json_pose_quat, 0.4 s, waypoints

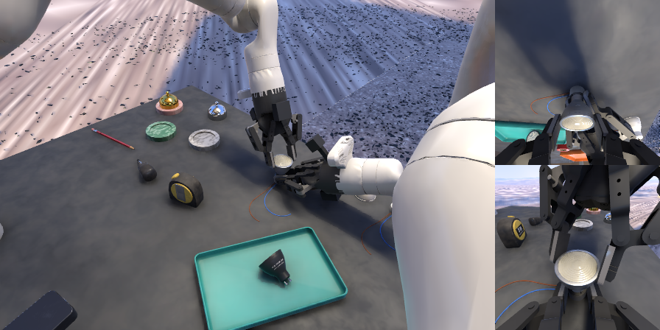R 545 -100 28, 2 89 -45, 100 -2 0, 27. L 549 -75 76, -24 -43 -87, 87 -50 0, 48. Camera 33 -312 516, 65 41 -64, 55 -84 2
{"right": {"position": [0.545, -0.100, 0.028], "rotation": [0.366, -0.607, -0.598, -0.374], "gripper": 0.027}, "left": {"position": [0.549, -0.075, 0.076], "rotation": [0.130, 0.836, 0.484, -0.221], "gripper": 0.048}}

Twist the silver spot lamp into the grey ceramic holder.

{"right": {"position": [0.545, -0.100, 0.027], "rotation": [0.365, -0.606, -0.600, -0.374], "gripper": 0.017}, "left": {"rotation": [0.131, 0.838, 0.480, -0.225], "gripper": 0.070}}
